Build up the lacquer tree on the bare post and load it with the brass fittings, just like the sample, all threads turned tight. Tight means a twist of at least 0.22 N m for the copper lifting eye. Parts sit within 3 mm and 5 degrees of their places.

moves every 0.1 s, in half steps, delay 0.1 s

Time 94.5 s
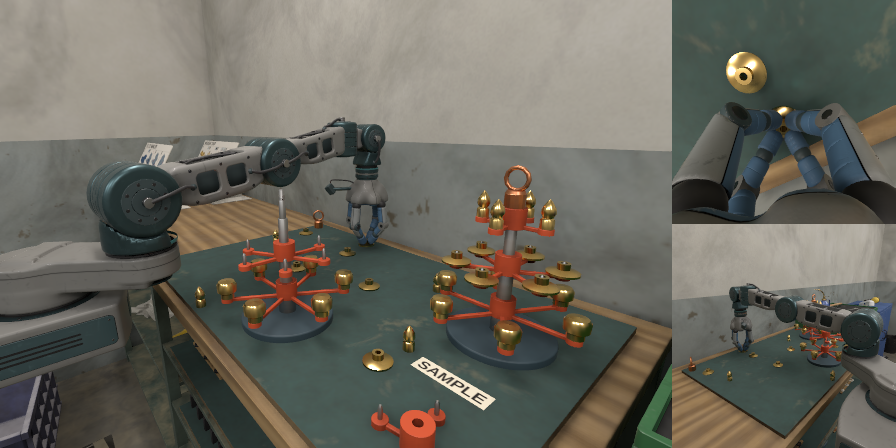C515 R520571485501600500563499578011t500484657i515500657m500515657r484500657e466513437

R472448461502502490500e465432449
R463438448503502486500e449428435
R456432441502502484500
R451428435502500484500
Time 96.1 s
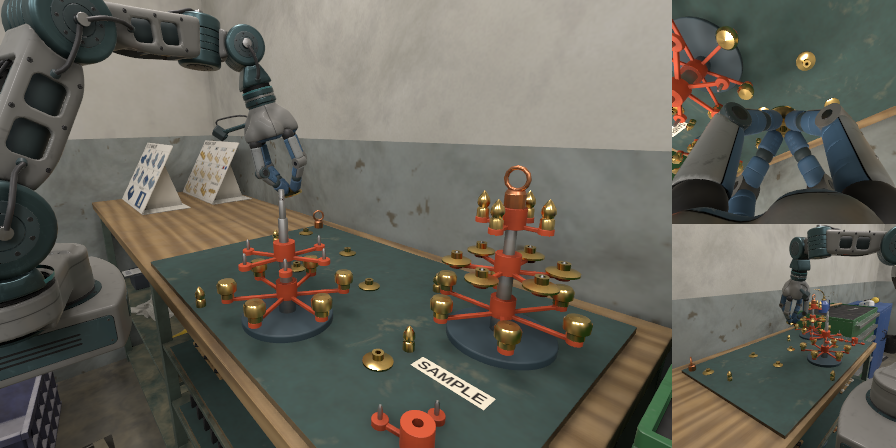C515 R475528433526596505564479574011t500484657i515500657m500514657r484500657e413467376

R459506402497504522500
R471514405496504526500
R481522414496506526500
R489526430497506522500i489499494r510499495
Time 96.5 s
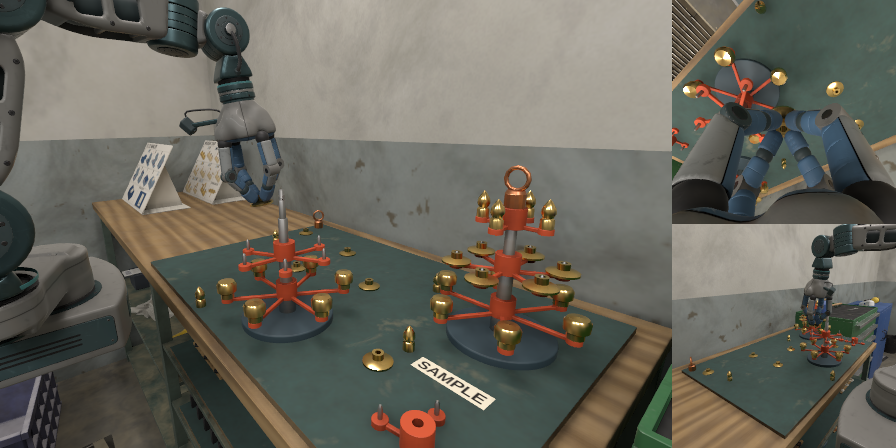C515 R465530410510599502569491572011t500484657i515500657m500514657r484500657e404462360

R491528449498504516500
R496526472498502510500
R499522487499502506500
hold
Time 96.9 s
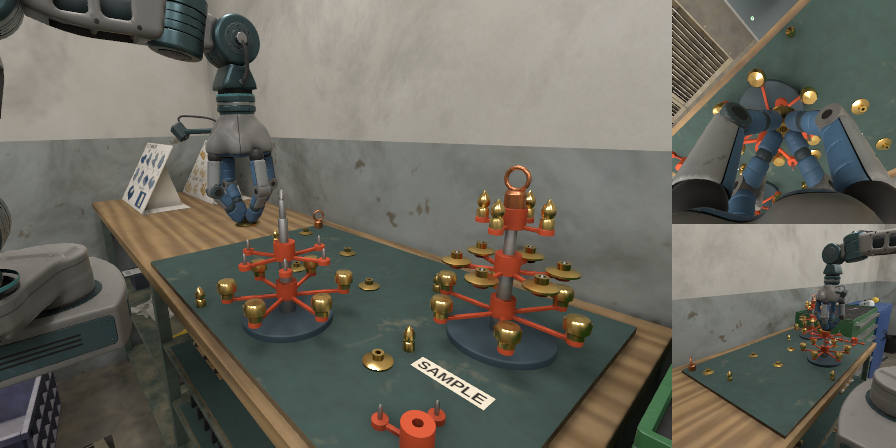C515 R463536401500600501572499570011t500484657i515500657m500514657r484500657e405463359

Ri490499494r510499495
Ri490499494r510499495
Ri489499494r510499495
R500502500i490499494r510499495
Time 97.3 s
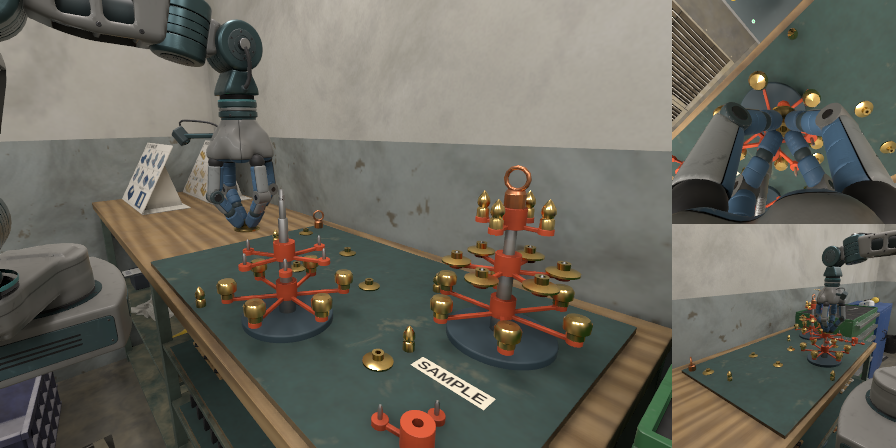C515 R463537401500600501572500570011t500484657i515500656m500514657r484500657e405463359

R500510500i490499495r510499495
R500518502i490499495r510499495
R500520502498500500500i490499495r510499495
R500520502i490498495r510498495
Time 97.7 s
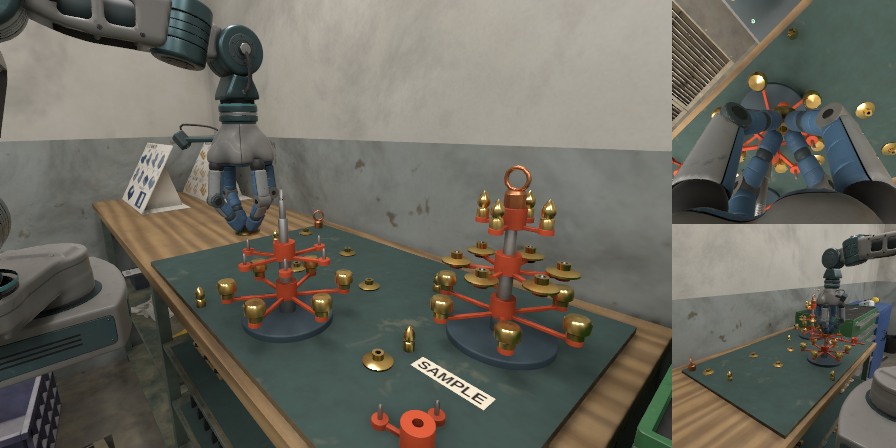C515 R463539401500600500572500569011t500484657i515500656m500514657r484500656e405463359

R500522500i490498495r510498495
R500522500i490498495m499489494r510498495
R500520500i490498495m499489494r510498495
R500516500i490498495m499489494r510498495
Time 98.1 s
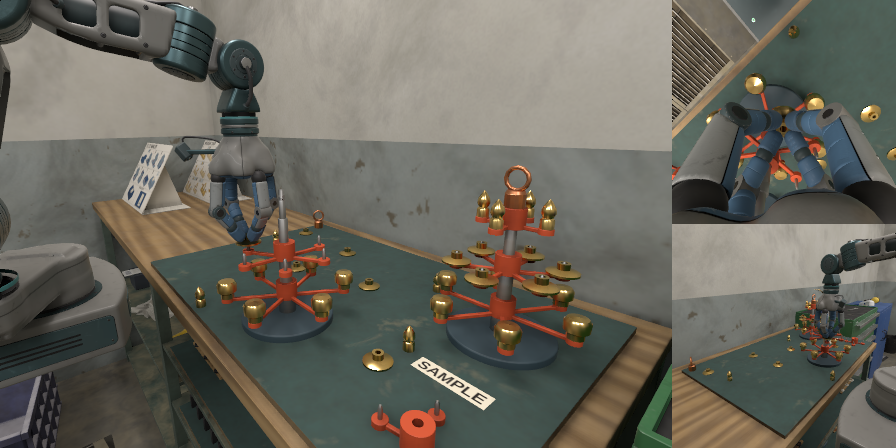C515 R463544401500600500572500569011t500484657i515500656m500514657r484500656e406463360

R500510500t500507496i490498495m499490494r510498495
R500506500i490498495m499490494r510498495
Ri490498495r510498495
Ri490498495r510498495
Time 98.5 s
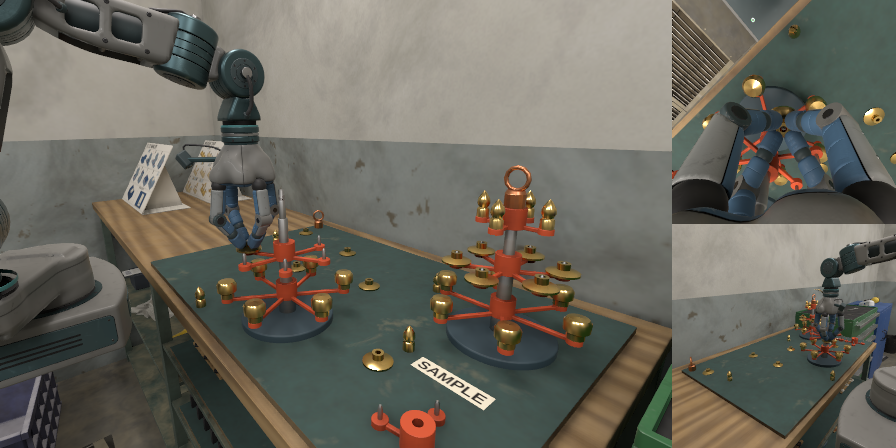C515 R463546401500600500572500570011t500484656i515500656m500514657r484500656e406464360

Ri490498495m499490495r510498495
Ri490498495m499490495r510498495
Rt500505498i492499497m499492497r507499497
Rt500502499i497500499m500497499r502500499
Rt500499500i501500500m500501500r499500500
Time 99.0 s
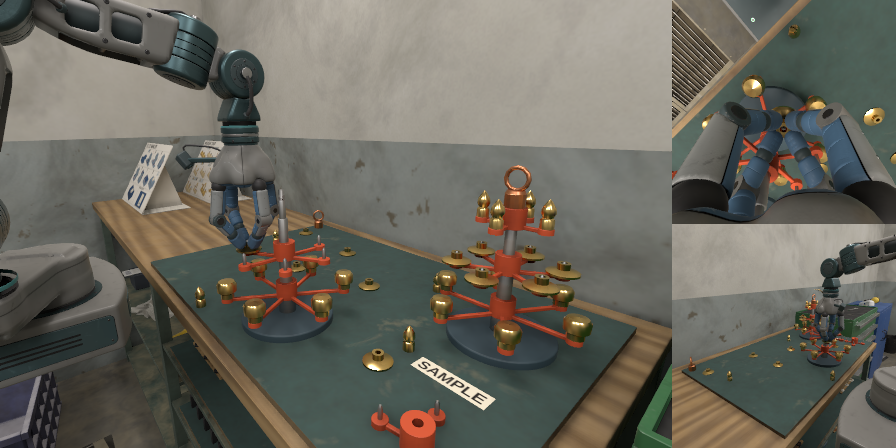C515 R463546401500600500572500570011t500484656i515500657m500515657r484500656e406464360

Rt500497500i503500500m500503500r497500500
Rt500495500i505500500m500505500r495500500
hold
Ri504500500m500505500
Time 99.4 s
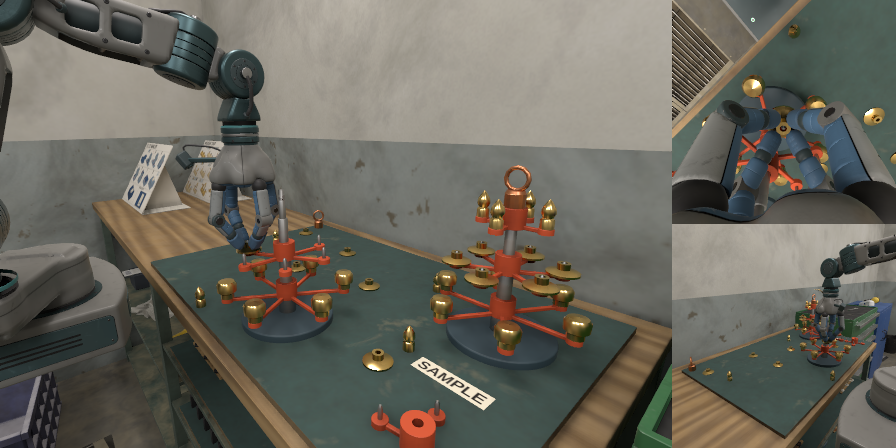C515 R463546401500600500572500569020t500480657i519500657m500518657r480500657e406464360

Ri503500500r498500500
R500498500t500499500m500503500r498500500
R500492500
R499484504i501500500
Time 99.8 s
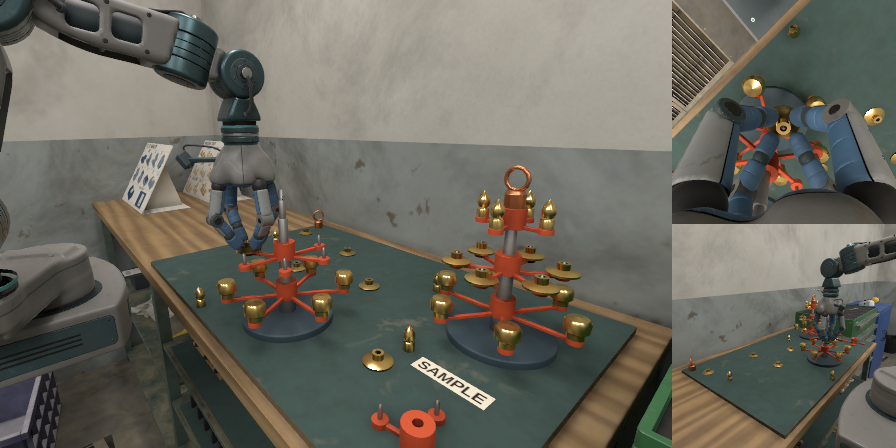C515 R463546401500600500572500570025t500478657i522500657m500522657r478500657e406464360

R502484527
R505488557t500503500i496500500m500496500r504500500
R511500585
R512508599t500503500m500496500e545520555
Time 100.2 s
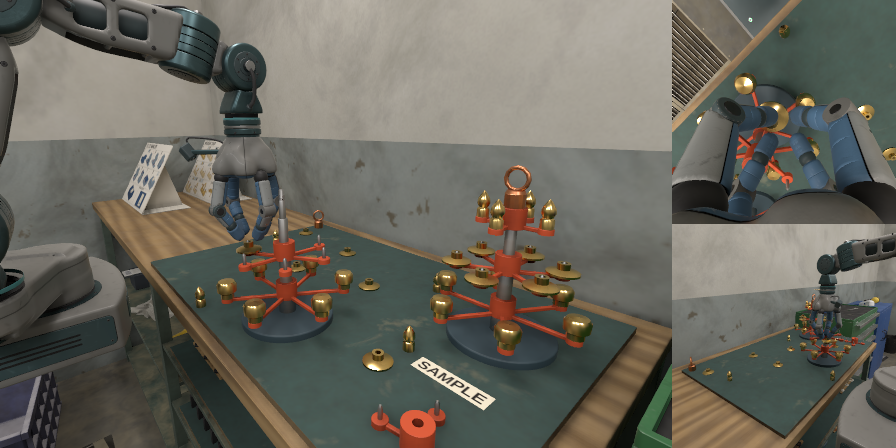C515 R464543409500600500572500569024t500479657i521500657m500521657r479500657e411464365

R512514607t500499500i499500500m500499500r501500500e547526564
R512516609t500502499i495500498m500495498r505500498
R514518610t500502500i498500500m500498500r502500500
R514520608t500501500i497500499m500497499r502500499
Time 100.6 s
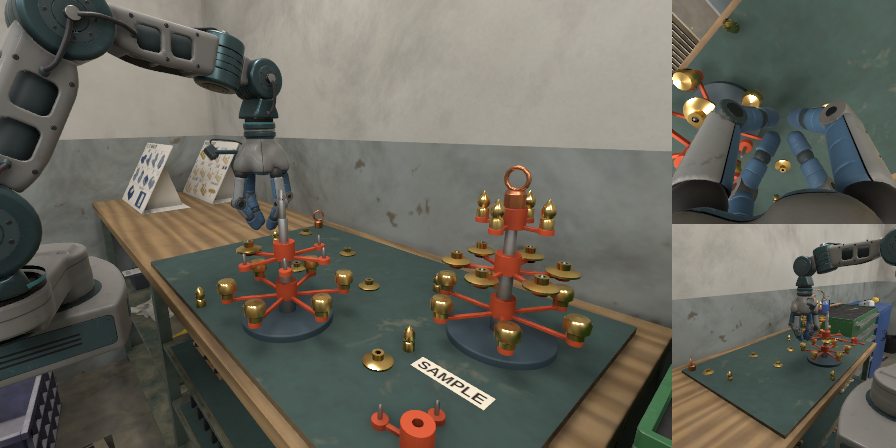C515 R466545429500600499572501569020t500480657i518500657m500519657r481500657e419469376

R514520608t500503498i494500497m500494497r505500497
R517520606t500501501i501500501m500501501r499500501
R518520607t500501500i499500500m500499500r501500500
R518522607t500502499i496500498m500495498r504500498e540544583
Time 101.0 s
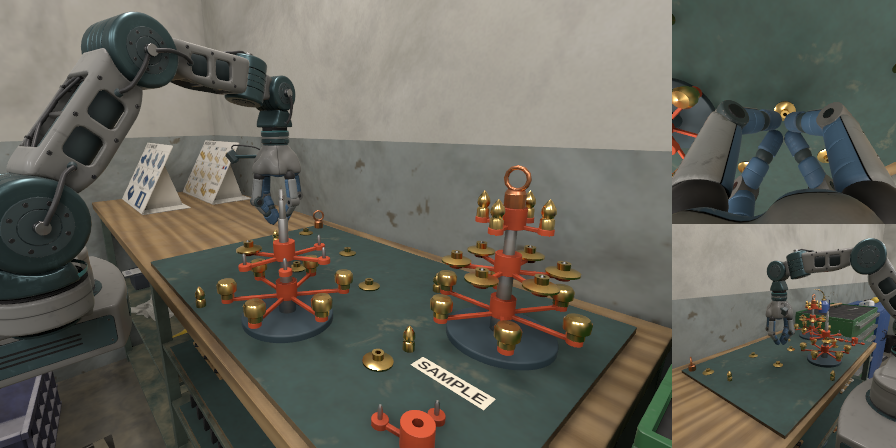C515 R470550455499600499572501569013t500483656i515500656m500515656r484500656e433477398

R517524606t500498501i502500501m500502501r497500501e538550587
R517528604t500501500i499500500m500499500r501500500
R515530604t500503499i496500498m500496498r504500499
R515530606t500507497i491500496m500491496r509500496
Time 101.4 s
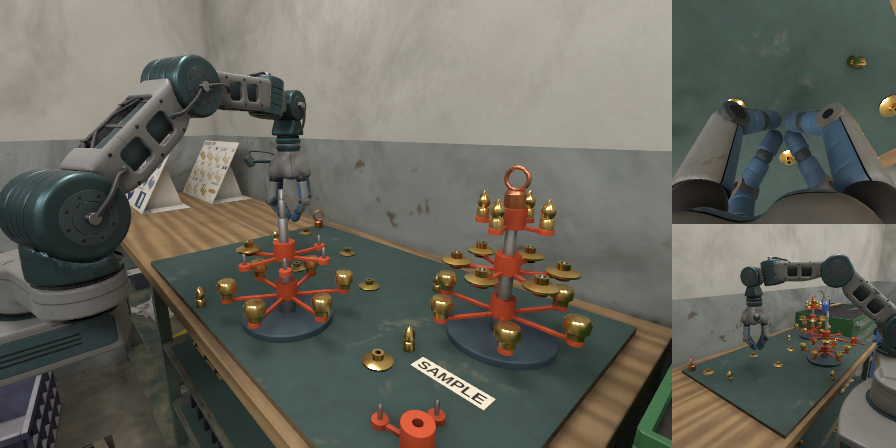C515 R473556478499600499572501569012t500483656i514500656m500514656r485500656e441488417

R511532605m500492496
R511534605t500496503i506500503m500506503r494500503
R509534605t500495503
R507534602
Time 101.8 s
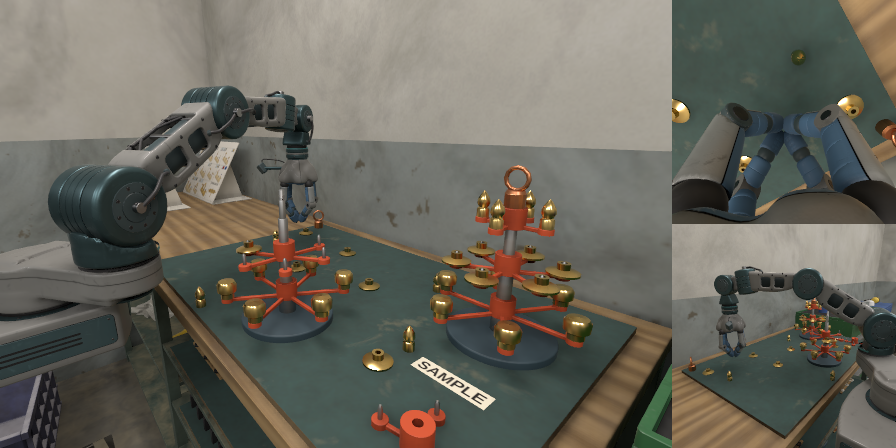C515 R475563501499600499572501569009t500485656i513500656m500513656r486500655e446497439

R508530592e505548587
R507526577e501544576
R504520552
R503512530
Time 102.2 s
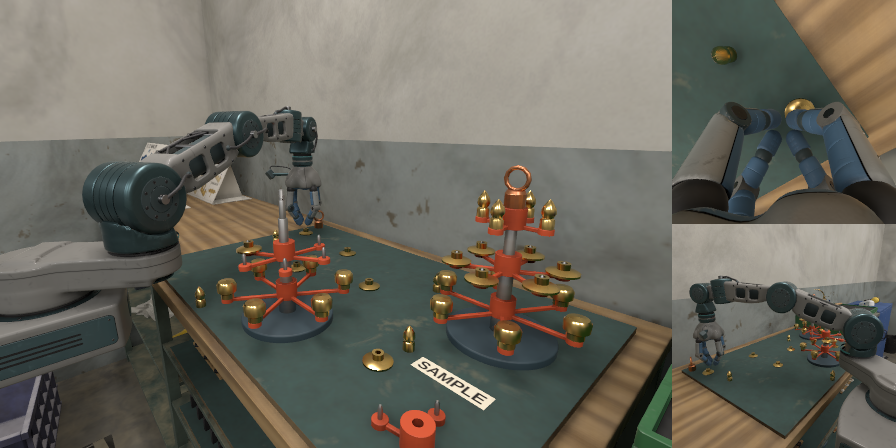C515 R476568518499600499572501570015t500483658i517500657m500517658r483500657e447505453

R504504511
hold
hold
R500500500
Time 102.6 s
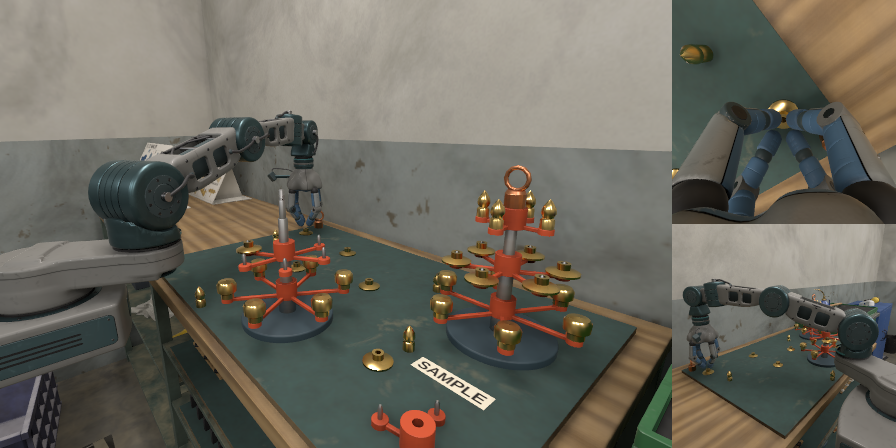C515 R477570522500600500572500569015t500483658i517500657m500517658r483500657e446507457

hold
R500506500
R502514499500500498500
R502520499
R500522498
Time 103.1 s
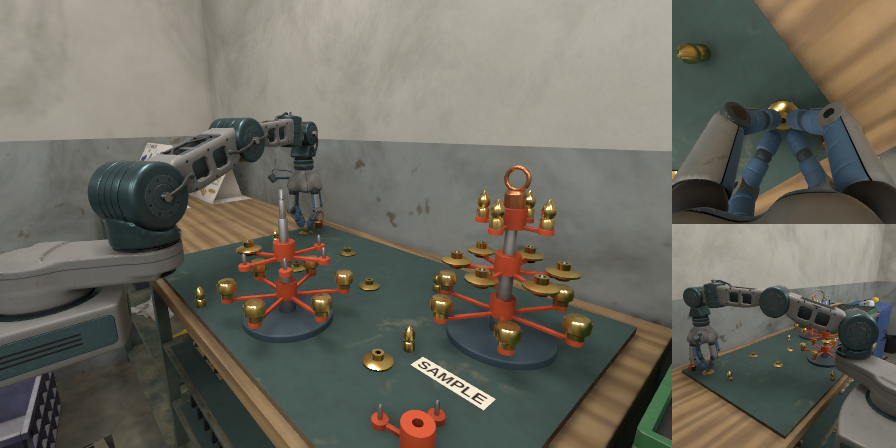C515 R477572522500600500572500570015t500483658i517500657m500517658r483500657e446508456

R500518500
R500512500
hold
hold
